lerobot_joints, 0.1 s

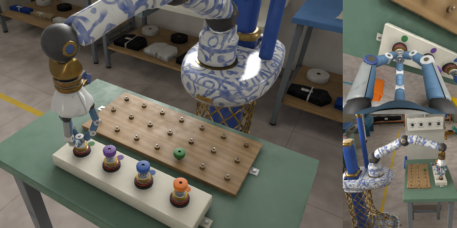R joints 2 55 -17 51 14 75 -97, 668 -102 967, 0 -1 -100, 15 99 -1, 16, tips 0 -16 146, 14 8 146, -14 8 146. Torso joints 543. Base. Camera 1065 374 1498, -69 -38 -62, -50 87 2
{"j1.pos": 2.1, "j2.pos": 55.1, "j3.pos": -16.8, "j4.pos": 51.4, "j5.pos": 13.6, "j6.pos": 75.0, "j7.pos": -96.6, "grip.pos": 11, "thumb_x.pos": 0.0, "thumb_y.pos": -16.3, "thumb_z.pos": 146.0, "index_x.pos": 13.9, "index_y.pos": 7.9, "index_z.pos": 146.3, "middle_x.pos": -13.7, "middle_y.pos": 7.6, "middle_z.pos": 146.1, "t1.pos": 542.5, "forward.pos": 0.0, "left.pos": 0.0, "turn_left.pos": 0.0}

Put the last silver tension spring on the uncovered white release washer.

{"j1.pos": 2.1, "j2.pos": 55.4, "j3.pos": -16.7, "j4.pos": 51.7, "j5.pos": 13.6, "j6.pos": 74.3, "j7.pos": -96.6, "grip.pos": 1, "thumb_x.pos": 0.0, "thumb_y.pos": -11.1, "thumb_z.pos": 143.7, "index_x.pos": 7.4, "index_y.pos": 4.3, "index_z.pos": 142.8, "middle_x.pos": -7.4, "middle_y.pos": 4.2, "middle_z.pos": 142.8, "t1.pos": 542.5, "forward.pos": -0.1, "left.pos": 0.0, "turn_left.pos": 0.0}
